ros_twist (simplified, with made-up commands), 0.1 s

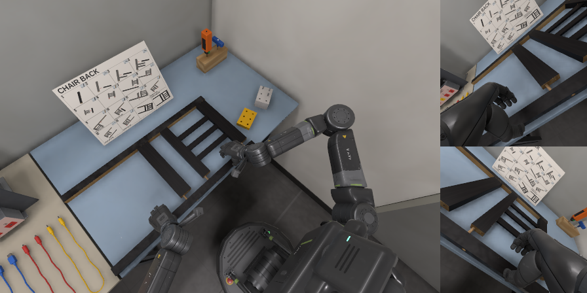R 501 -155 61, -2 0 -100, 100 3 -2, 44, tips 14 19 124, 21 77 125, 4 77 125, -12 77 121, -27 80 109. L 497 192 61, -1 0 -100, -100 1 1, 46, tips 15 -16 124, 22 -77 126, 4 -77 126, -12 -78 121, -28 -80 109. Base. Camera 328 161 930, 26 -35 -90, -71 -70 7

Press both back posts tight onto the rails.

right_twist: {linear: {x: 0.000, y: 0.000, z: 0.000}, angular: {x: 0.00, y: 0.00, z: 0.00}}
right_gripper: {position: 0.045}
right_thumb: {thumb_x: 0.000, thumb_y: 0.000, thumb_z: 0.000}
right_index: {index_x: 0.000, index_y: 0.000, index_z: 0.000}
right_middle: {middle_x: 0.000, middle_y: 0.000, middle_z: 0.000}
right_ring: {ring_x: 0.000, ring_y: 0.000, ring_z: 0.000}
right_little: {little_x: 0.000, little_y: 0.000, little_z: 0.000}
left_twist: {linear: {x: 0.000, y: 0.000, z: 0.000}, angular: {x: 0.00, y: 0.00, z: 0.00}}
left_gripper: {position: 0.047}
left_thumb: {thumb_x: 0.000, thumb_y: 0.000, thumb_z: 0.000}
left_index: {index_x: 0.000, index_y: 0.000, index_z: 0.000}
left_middle: {middle_x: 0.000, middle_y: 0.000, middle_z: 0.000}
left_ring: {ring_x: 0.000, ring_y: 0.000, ring_z: 0.000}
left_little: {little_x: 0.000, little_y: 0.000, little_z: 0.000}
cmd_vel: {linear: {x: 0.000, y: 0.000}, angular: {z: 0.00}}
